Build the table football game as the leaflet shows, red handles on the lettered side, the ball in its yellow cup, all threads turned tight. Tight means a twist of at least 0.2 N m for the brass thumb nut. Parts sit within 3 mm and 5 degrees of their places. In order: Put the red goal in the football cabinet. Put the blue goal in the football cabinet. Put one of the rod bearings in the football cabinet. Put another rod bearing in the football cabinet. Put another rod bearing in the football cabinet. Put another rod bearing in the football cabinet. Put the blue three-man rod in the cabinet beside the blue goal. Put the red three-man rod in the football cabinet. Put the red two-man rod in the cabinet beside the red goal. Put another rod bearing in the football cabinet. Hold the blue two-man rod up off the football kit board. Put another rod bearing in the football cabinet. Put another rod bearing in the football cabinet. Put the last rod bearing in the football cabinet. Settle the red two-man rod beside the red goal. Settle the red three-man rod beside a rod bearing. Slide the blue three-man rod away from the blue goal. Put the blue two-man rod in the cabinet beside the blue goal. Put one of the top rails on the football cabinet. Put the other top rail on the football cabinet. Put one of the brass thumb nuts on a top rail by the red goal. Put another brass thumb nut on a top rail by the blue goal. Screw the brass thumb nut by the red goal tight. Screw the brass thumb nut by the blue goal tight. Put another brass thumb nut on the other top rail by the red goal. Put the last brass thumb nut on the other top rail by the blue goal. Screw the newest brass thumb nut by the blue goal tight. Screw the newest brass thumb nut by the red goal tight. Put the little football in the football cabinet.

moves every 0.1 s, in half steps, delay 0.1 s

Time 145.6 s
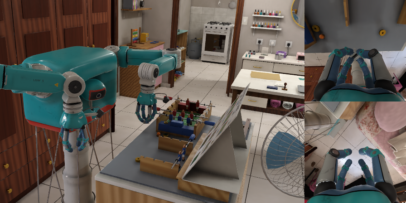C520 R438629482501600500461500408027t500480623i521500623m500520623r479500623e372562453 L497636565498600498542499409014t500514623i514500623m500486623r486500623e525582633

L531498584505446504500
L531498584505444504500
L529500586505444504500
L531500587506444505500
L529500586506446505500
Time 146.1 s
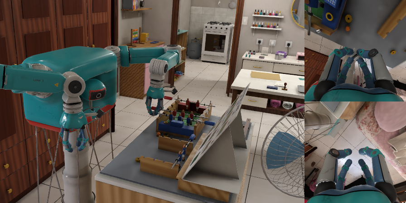C520 R438629482501600500461500408027t500480623i521500623m500520623r479500623e372562453 L506637590493600500585506447014t500514623i514500623m500486623r486500623e526581664

L529500586508446504500
L529502586508446504500
L529502586507444502500
L530502583507450502500
L525510574505476504500
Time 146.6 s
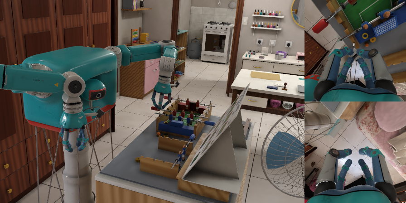C520 R438629482500600500461500408027t500480623i521500623m500520623r479500623e372562453 L515638613489599501599511496014t500514623i514500623m500486623r486500623e518579687

L522518559502506503500
L512522536498532501500
L505522516494546502500
L501520504494550502500
L501516502496546501500
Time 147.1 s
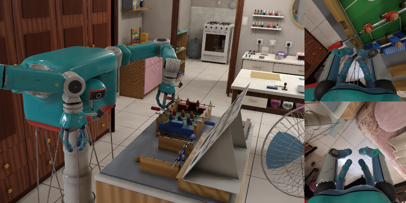C520 R438628482501600500461500408027t500480623i521500623m500520623r479500623e372562453 L518643624487599502598513483014t500514623i514500623m500486623r486500623e514580694

L498510501497528500500
hold
hold
hold
L502504499495498504500
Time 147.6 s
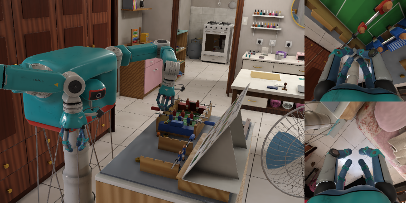C520 R438628482501600500461500408027t500480623i521500623m500520623r479500623e372562453 L519645625487599503592513462014t500514623i514500623m500486623r486500623e514582694

L503512498494498505500
L502514499495498504500
L500510500
L498504501
L496500505499500498500
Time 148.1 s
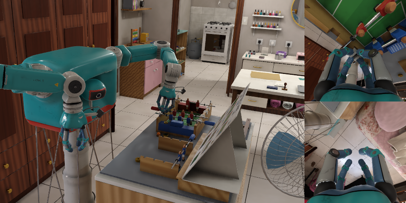C520 R438629482501600500461500408027t500480623i521500623m500520623r479500623e372562453 L519648624485599499592514463014t500514623i514500623m500486623r486500623e514584695

L494498505500500490500
L493498500502500483500
L493502498504500479500
L493504498504500479500
L497502500502500486500
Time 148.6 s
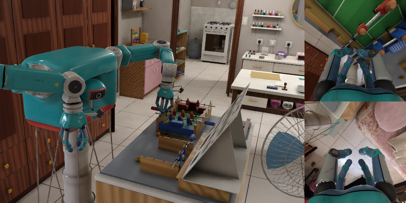C520 R438629482501600500461500408027t500480623i521500623m500520623r479500623e372562453 L518649624495600501593505463014t500514623i514500623m500486623r486500623e514583695

hold
hold
Lt500495497i494501497m499505498r506501497
L498498501
hold
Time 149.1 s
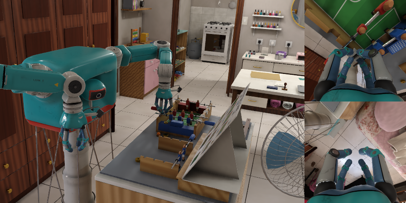C520 R438629482501600500461500408027t500480623i521500623m500520623r479500623e372562453 L518649624501600501593499463014t500513623i514500623m500486623r486500623e514583695

R500498500
R506498498499498498500
R516496495497494492500
R531494492492490486500
R544492489490486480500
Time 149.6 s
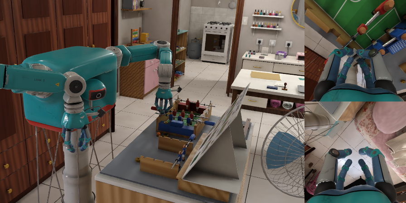C520 R441628481504600498463500407027t500480623i521500623m500520623r479500623e373561453 L518649624501600501593499463014t500513622i514500622m500486623r486500623e514583695

R558488487488480474500
R571482484483474468500
R583474487480468463500e524484502
R592464493477462460500
R600454500473454458500
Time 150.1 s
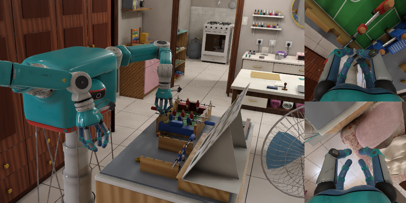C520 R463623477537592488489491401027t500480623i521500623m500520623r479500623e379558453 L518649624501600501593499463014t500513622i514500622m500486623r486500623e514583695

R604446509471448454500
R607436522467442452500 Lt500496498i494501497m499506497r507501497
R603428540463436450500e535482504
R597420559459428448500e536480505
R586416578454422449500e539482506 Lm499506498r506501498
